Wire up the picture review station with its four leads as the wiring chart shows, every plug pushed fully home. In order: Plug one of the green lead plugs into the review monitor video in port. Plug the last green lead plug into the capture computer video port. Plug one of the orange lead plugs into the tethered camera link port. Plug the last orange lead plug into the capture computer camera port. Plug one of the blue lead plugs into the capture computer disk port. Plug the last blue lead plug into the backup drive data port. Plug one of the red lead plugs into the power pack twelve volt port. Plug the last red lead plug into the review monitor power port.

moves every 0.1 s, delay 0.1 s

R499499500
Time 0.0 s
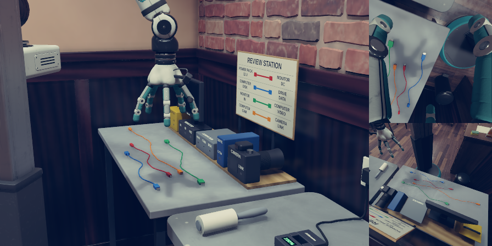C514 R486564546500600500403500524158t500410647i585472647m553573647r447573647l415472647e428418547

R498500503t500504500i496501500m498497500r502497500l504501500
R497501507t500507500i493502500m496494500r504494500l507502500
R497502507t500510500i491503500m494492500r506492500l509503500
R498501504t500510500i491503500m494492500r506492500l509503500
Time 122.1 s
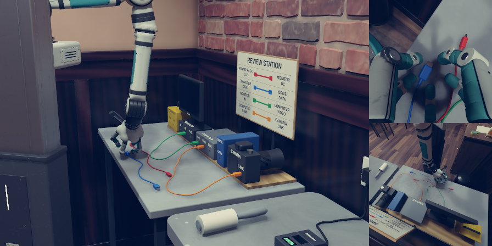C514 R439623659475577559597520514048t500468647i530490647m519526647r481526647l469490647e460474624

R498504503t500507500i494503500m496494500r505494500l507502500
R499501500t500510500i491503500m494492500r506492500l510503500
R499501499t500505500i495501500m497496500r503496500l505502500
R500501499t500505500i495501500m496496500r500499500l501500500
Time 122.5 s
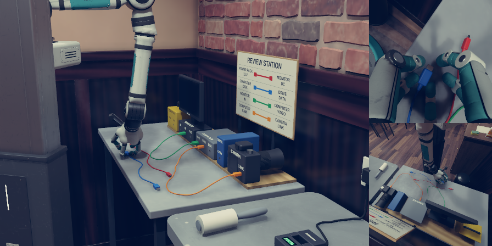C514 R439626661475577560597520514033t500477647i524492647m515520647r486521647l476492647e460477626

R500501499t500502499i497501499m498497499r502496498l504502498
R499500500t500508496i489504494m493490494r507488494l513505494
R499497500t500514492i481506488m488484488r513481488l521509488
R499492499t500517490i477507484m486481484r515477483l525511483
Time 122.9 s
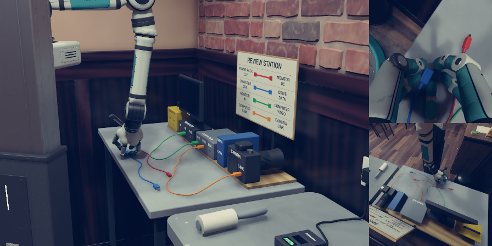C514 R439627661475576560597520514024t500481645i518494645m511515645r489519646l480491646e460477626

R498489498t500511493i485505490m491487490r509479486l519512486
R497486497t500507495i489504493m492489491
R495482496r506482488
R496484496
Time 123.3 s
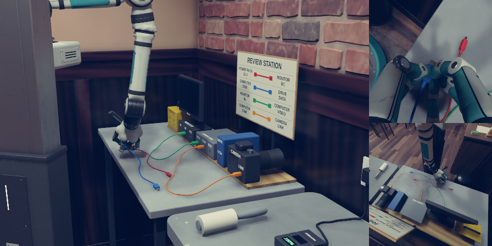C514 R438622660476577560597520514009t500490641i508497639m506509640r496515642l487489643e460473625

R497492498
R499498499500499500500
hold
hold
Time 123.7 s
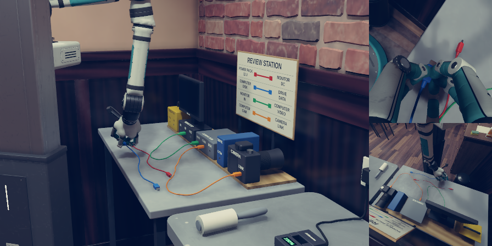C514 R438618659475577559597520515009t500490641i508498639m506509640r496515642l487489643e459469624

R499499500
R502498498500503500500t500510493i486505489m489485487r509478484l521515483
R508497496500507500500t500511492i485505488m489484486r509477482l522516482
R515496494500511499500m488484486
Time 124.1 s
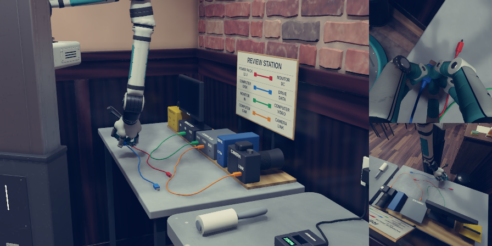C514 R438618659476577560597520513008t500490641i508498639m506509640r497515642l487489643e459469624

R520494492501515499500
R523493491501517499500t500509494i488504491m490486488r507479485l519515485
R525494491500518499500t500504497i493502496m493491493r503484491l513513490
R525495491500519499500
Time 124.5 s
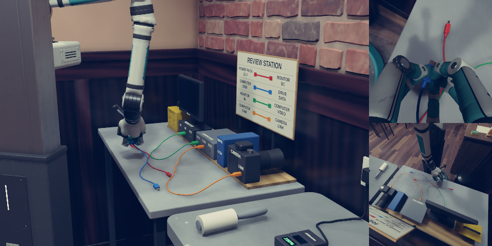C514 R447616656490576564598519493008t500490640i507498638m507509640r497515642l488489643e460467618

R524496491501519499500
R524497491501518499500r504484490l514512490
R525498491500518499500t500505497
R525499492500519499500t500506497i492503494m493490492r505483489l514513489
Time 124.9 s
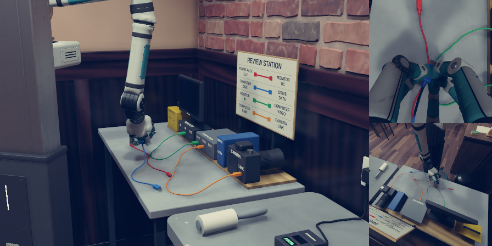C514 R460615652511576564591518463009t500489640i508497639m507509640r497515643l488489643e461466613

R525500492501519499500t500507496i490503493m492489491r506482488l516513488
R525500491501518499500t500509494i487504491m490487489r508479485l519515485
R525500491500518499500t500510493i486505489m489485487r508478483l520515483
R525500492500519499500t500511492i485505488m488484486r509477482l521516482
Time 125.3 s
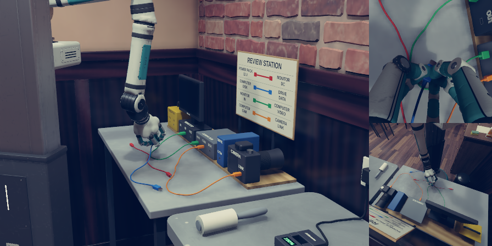C514 R473615648529575559577518439008t500490641i507498639m507509640r497515642l488489643e461466612

R525500492500519499500
R525500492500519499500l522516482
R525500492500518498500
R525500492500518498500
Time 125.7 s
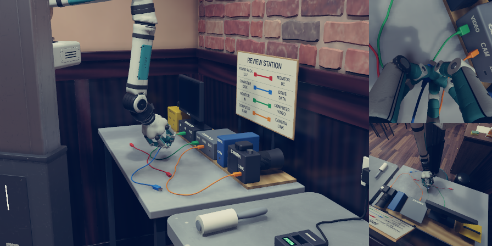C514 R483615645543575550560518422008t500490640i507498638m507509640r497515642l488489643e461467614

R526500492500519499500l521516482
R526500492501519499500
R525500493501518499500
R525501493500518499500r508477483
